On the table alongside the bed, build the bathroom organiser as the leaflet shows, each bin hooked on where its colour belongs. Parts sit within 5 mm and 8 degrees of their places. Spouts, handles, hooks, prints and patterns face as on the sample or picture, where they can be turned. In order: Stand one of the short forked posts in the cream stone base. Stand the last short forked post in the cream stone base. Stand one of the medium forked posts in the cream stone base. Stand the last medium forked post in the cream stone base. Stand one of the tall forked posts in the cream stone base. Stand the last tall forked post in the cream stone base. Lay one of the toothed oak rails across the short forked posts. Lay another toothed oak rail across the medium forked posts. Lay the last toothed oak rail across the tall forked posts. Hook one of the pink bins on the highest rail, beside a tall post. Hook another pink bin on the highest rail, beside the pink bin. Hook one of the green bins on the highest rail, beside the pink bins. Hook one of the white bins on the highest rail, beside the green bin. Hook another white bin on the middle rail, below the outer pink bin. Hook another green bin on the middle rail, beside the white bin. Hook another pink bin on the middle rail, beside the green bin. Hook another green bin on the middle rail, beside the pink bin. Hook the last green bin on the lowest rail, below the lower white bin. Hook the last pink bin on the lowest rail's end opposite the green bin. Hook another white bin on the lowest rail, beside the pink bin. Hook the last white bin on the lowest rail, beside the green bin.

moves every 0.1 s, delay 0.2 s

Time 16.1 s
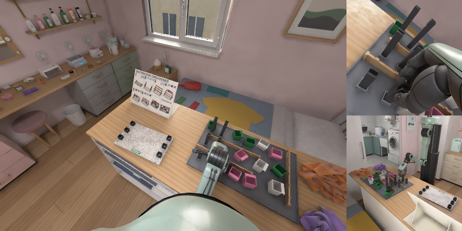C547 R560682343500600500553500585015t520538649i530573649m508572650r487548573e512667249

R451489500499497500500r500501497
R449494508499496500500
R449497513499496501500m499493497r500501498
R449498515500496501500
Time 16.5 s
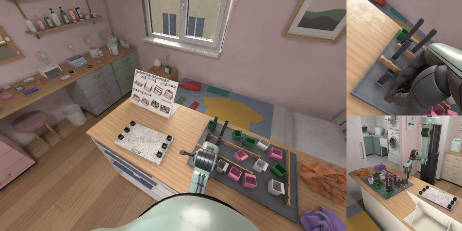C547 R544674339501600500551500586015t520539649i531573649m508572650r487550569e510667244

R449498517500496501500
R449499517500497501500
R450500518500497501500
R450500518500496501500
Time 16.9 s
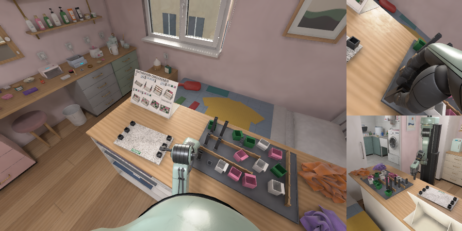C547 R521673345501600500546500589015t520539649i531573650m508572650r487551568e510667247

R450500518500496501500
R451501517500497501500
R457504515500497501500
R465506512
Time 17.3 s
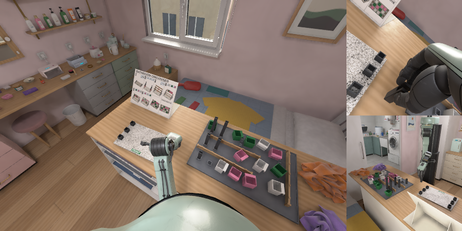C547 R499673353501600500542500591015t520539649i531573650m508572650r487551567e507666256

R481508506500499501500
R494509502
R501506500t499510497r500501500
R501502499t499508497i499496499m500494497
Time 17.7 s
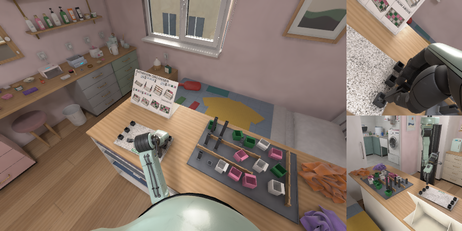C547 R484675358501600499539501592015t520539649i531573650m508572650r487551567e503665262

hold
R500500500
Rt499509498i500497499m500495498
R499501502499499500500
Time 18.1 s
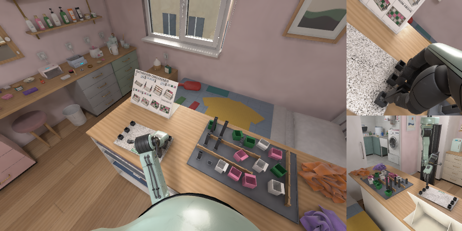C547 R484677358500600499539501592015t520538649i530573650m508572650r487552567e503665261

R497502503499498500500
R496504503499498500500
R497505502
R499505501
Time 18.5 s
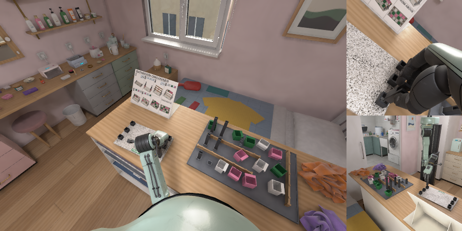C547 R484678358500600498538501593015t520538649i531573649m508572650r487552567e503665262

R500504500
R501504500
R500505500
R500505500
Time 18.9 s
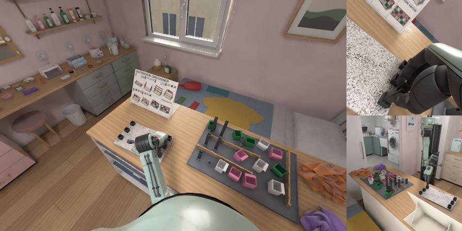C547 R483680359500600498537502593015t520538649i531573649m508572650r487552567e503665261

R500505499
R500505499
Rt499511497i499496499m500494497
Rt499512496
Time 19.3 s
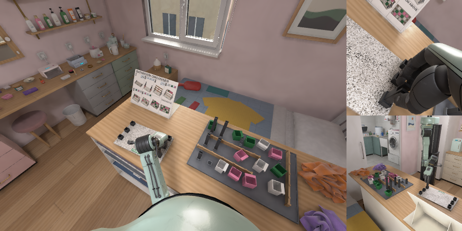C547 R483681359500600498537502593015t520538649i531573649m508572650r487552567e504665260

Rt500513496i499495499m500493497
R501503500t500515496i499494499m500492497
R500507500t500519494i499492497m499490496
R500513500499500499500
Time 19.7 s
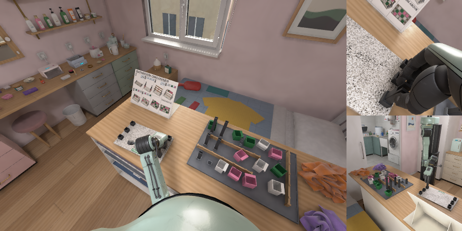C547 R483682359500600498537502593015t520538648i530573650m508572649r487552567e504665260

R500516499t500519494i499492497m499489496
R500517499
R500517500
R500516500499500499500
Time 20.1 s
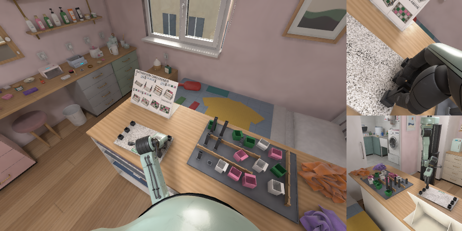C547 R483685359501600498537502593014t520539648i531572649m508572649r487552567e504666260

R500511500
Rt502520494m500491496
hold
hold
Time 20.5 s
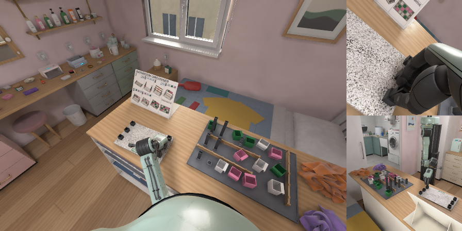C547 R483688360501600498537502593014t519539648i531572649m508571649r487552567e504666259

R500505500
R500501500t501515496i499494499m500493498
R500500500t500505499i500498499m500497499
Rt499500500i500500499m500500499
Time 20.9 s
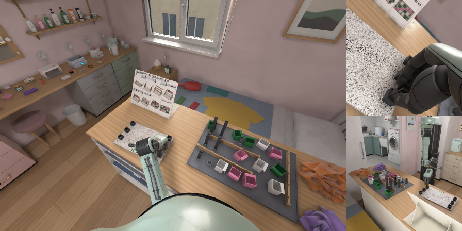C547 R483688359501600497537502593014t520539648i531572649m508572649r487552567e504666259

Rt500500499i500501500
Rt500499500m500501500
Ri500501500
Rt500497500i500503500m500503500
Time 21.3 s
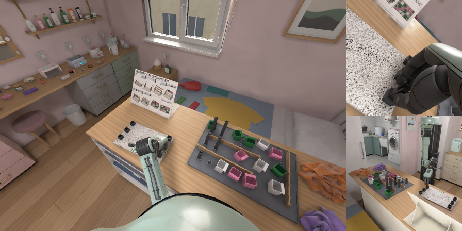C547 R483688359502600497537502593017t520537648i531573649m508573649r487552567e504666258

Rt500495500i500507500m500507500r500499503
Rt500495500m500507500r500499506
Rt500497500r500499506
R500499500r500499507
R500491501r500499506
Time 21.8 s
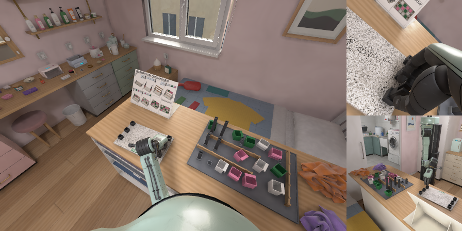C547 R483688359502600497537502593028t520532649i531579649m508579649r487551570e504666258

R501481501r500498505
R507476500
R517476498500501500500
R532482497500503500500
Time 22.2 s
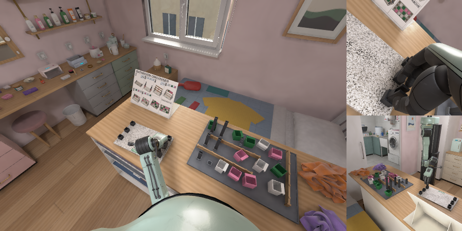C547 R483684359501600497537502593030t519531648i531581649m508581649r487549578e504665260

R545490497500504500500
R552496496501504500500
R553497496501504500500
R552498496501504500500
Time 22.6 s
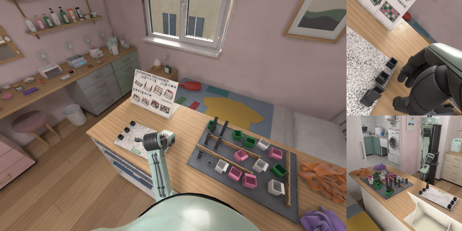C547 R496676358501600497540502592031t519531648i531581649m508581649r487548579e506665261

R551499497501504500500
R551500496500504500500
R551500496500504499500
R550500497501504499500
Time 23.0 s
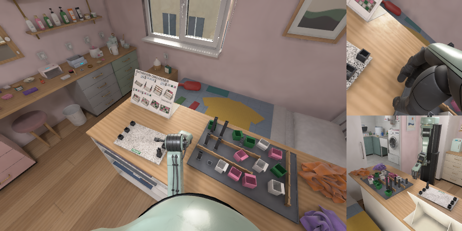C547 R519675356499600499545501589031t519531648i531581649m508581649r487548579e510666257

R546502497501504499500
R535506497
R521509498500502499500
R509507499
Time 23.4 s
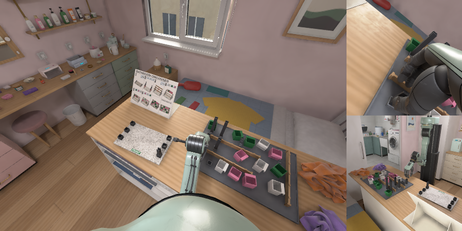C547 R541675355499600499551501586031t519531648i531581649m508581649r487548579e513666258

R502502500
hold
hold
R499510500
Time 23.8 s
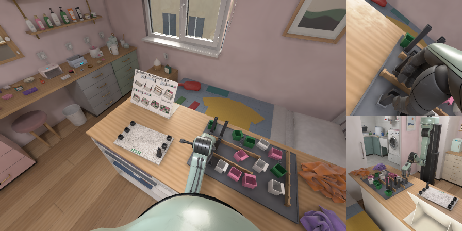C547 R547678354500600499552501585031t519531648i531581649m508581649r487548579e513666257

R499519500501500500500
R500521500
R500518500t500501500m500499500
R500515500t500505500i500497500m500496500
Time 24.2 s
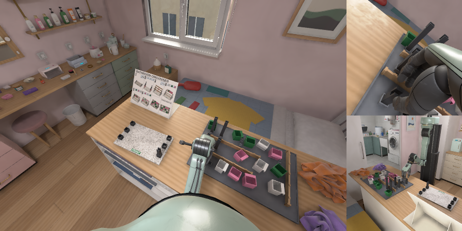C547 R547682354500600500552500585031t519531648i531581649m508581649r487548579e513666254

R500510500
R500506500t500504500i500497500m500496500
Rt500504500i500496500m500496500
Rm500496500
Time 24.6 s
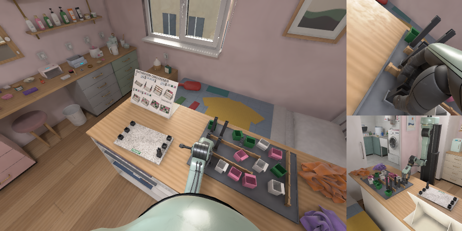C547 R547689354500600500552500585024t520535649i531578649m508578649r487548579e512666251

Rt500504500i500496500m500496500
Rt500499500i500496500m500501500
hold
Rt500503499i499501500m500499500
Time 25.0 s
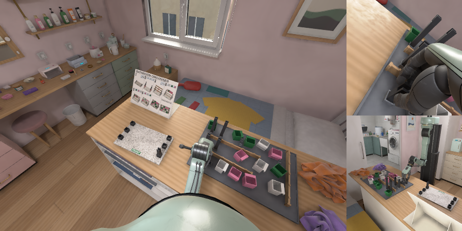C547 R547689354500600500552500585018t520537649i531574650m508574650r487548579e512667251

Rt501509498i499500499m500496499r500500499
R500498500r500500496
R500490500i500497500
R499481501i500496499m499496498r500500496
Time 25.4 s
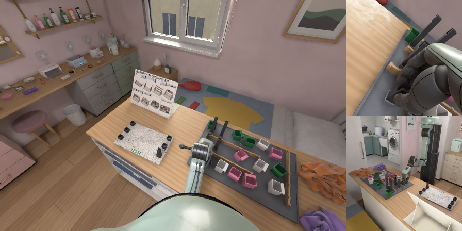C547 R547689354500600500552500585017t520538648i531574650m508574650r487548579e512667251

R492474503t500508498i499495499m499495498r500500497
R482471505r500500497
R468478509499499501500r500501497
R456487513499498501500t500510497r500501497
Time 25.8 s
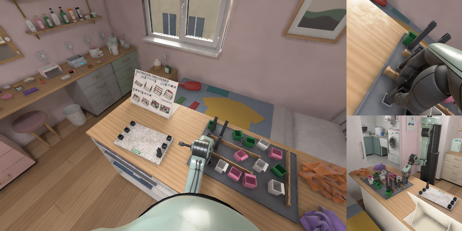C547 R545682355500600501552499585016t520539648i531574650m508574649r487548574e512666254

R450492514500498500500t500511497i500495498m500495498r500501497
R449495514t500512497i500494498r500501497
R449497514500498501500m500494498
R450498514r500501498
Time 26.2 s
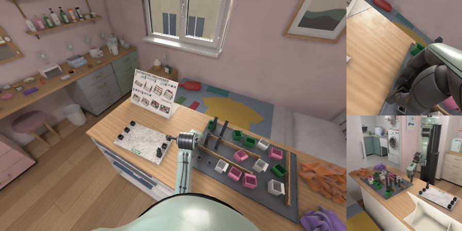C547 R528675360500600500550500586015t520539648i530574650m508573649r487549570e511666260

R450498514500498501500r500502499
R450499514500498500500
R450498515500498500500
R450498514500498501500
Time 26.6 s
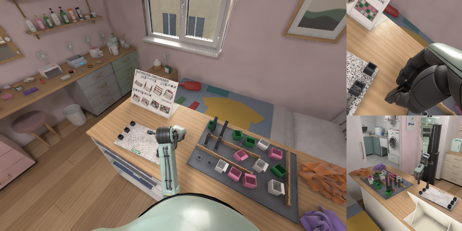C547 R505673366500600500549500587015t520540649i531573649m508573650r487551568e506664267

R450499514500498501500
R450499514500498501500
R450499514500498501500
R450499514
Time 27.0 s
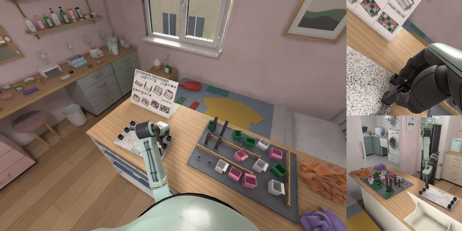C547 R483673372500600500546500589015t520540649i531573649m508573650r487552568e498661275

R449499514500498501500
R450499514
R450499514501498501500
R450499514
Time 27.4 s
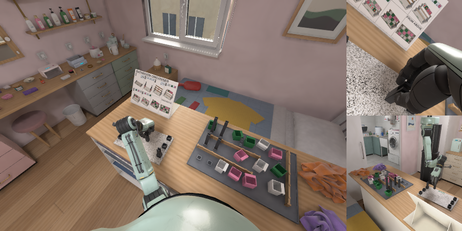C547 R460673379500600499544500590015t520540649i531573649m508573650r487552568e488656284

R450500514500498500500
R450500514500498500500
R450500514501498501500
R451500514
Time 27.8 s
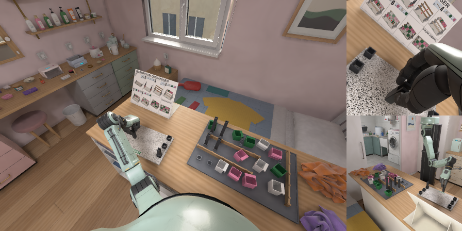C547 R438673385500600500542500591015t520540649i531573649m508573650r487552568e476649292

R457502512500498501500
R465505510
R481508506
R495509502
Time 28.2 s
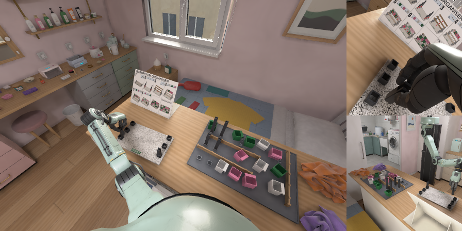C547 R417673391500600499539500592015t520540649i531573649m508573650r487552568e463638299

R501506500501500501500
Rt499507498i499496499m500496498
hold
hold
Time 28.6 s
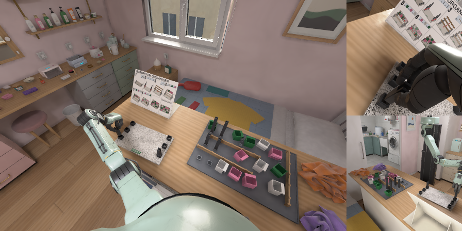C547 R411677392500600500539500592015t520540649i531573649m508573650r487552568e460635300

R500503500501500500500m500496499
R501506500
R501507500501500500500
R500505500
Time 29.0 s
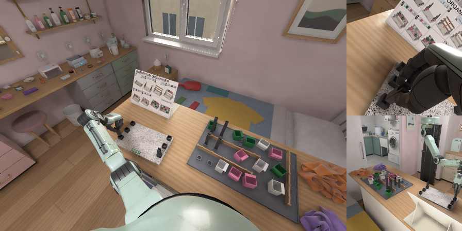C547 R411677392500600501539500592015t519539649i531573649m508574649r487552568e461636299

R500505499
R500505500
R500504500
R500503500
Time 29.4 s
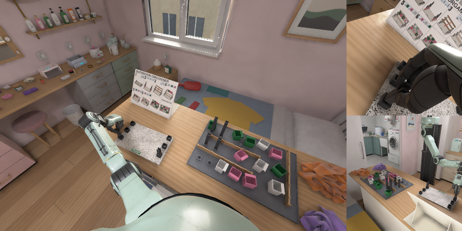C547 R411680392500600502539499592015t519539649i531573649m508574650r487552568e461636299

R500505500
R501506499
R501505499
R500504500t501509498m499494498
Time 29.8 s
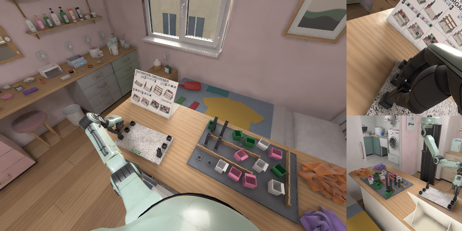C547 R411681393500600502539499592015t519539648i531573649m508574650r487552568e461637299

Rt501511497i499495498
hold
Rt501514496i499494498m500493497
R501508499t502518494i498492498m500491496
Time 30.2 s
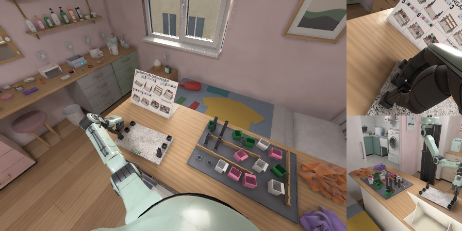C547 R411682393500600502539498592015t519539648i531573649m508573650r487552568e461637299

R501513499
R501517499t502518494i498491497m500491496
R501519499500500501500t501518494
R501519499
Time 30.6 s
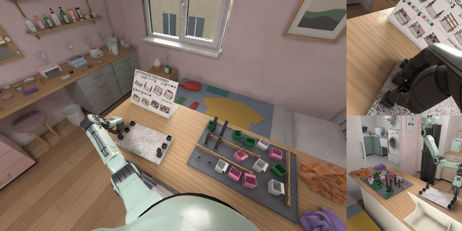C547 R411684393499600502539498592014t520540648i530573649m508573649r487552568e461637299

R502517499m499491497
R501512500
hold
hold
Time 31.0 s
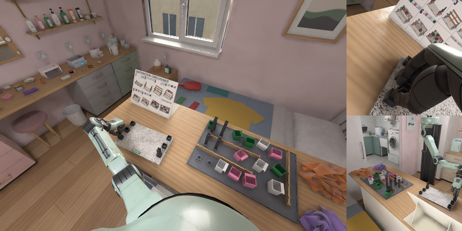C547 R411688393498600503539498592014t520540648i530573649m508572649r487552568e462638298

R501506500
R501502499t501515496i499494499m500494498
R501502500t500505499i500498500m500498499
Rt500499500i500500499m500500499
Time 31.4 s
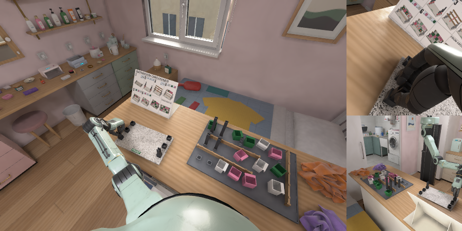C547 R411688393498600503539498592014t520540648i530573649m508572649r487552568e462638298

Ri500501500m500501500
hold
Rt500499500i500501500m500501500
Rt500498500i500503500m500503500
